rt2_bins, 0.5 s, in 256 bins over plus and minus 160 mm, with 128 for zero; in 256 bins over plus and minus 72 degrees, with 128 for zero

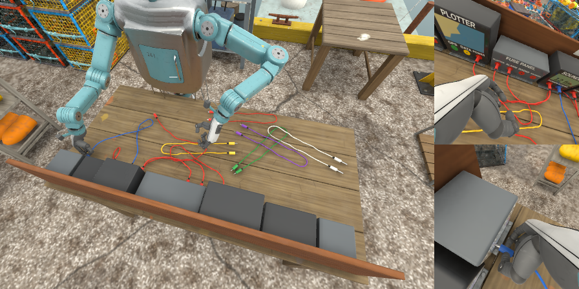R 616 -222 856, 33 53 -78, 0 -83 -56, 3, tips 15 34 106, 19 59 109, 7 46 62. L 453 280 981, -1 -83 -56, -74 -37 56, 14, tips 17 -26 106, 17 -68 108, 7 -43 74. Base. Camera 864 506 1672, -49 -16 -86, -27 96 -3

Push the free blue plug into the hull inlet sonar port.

0 123 127 128 127 127 125 221 129 123 129 127 135 127 128 127 133 128 128 128 128 128 128 216 128 128 128 128 128 128 128 128 128 128 128 128
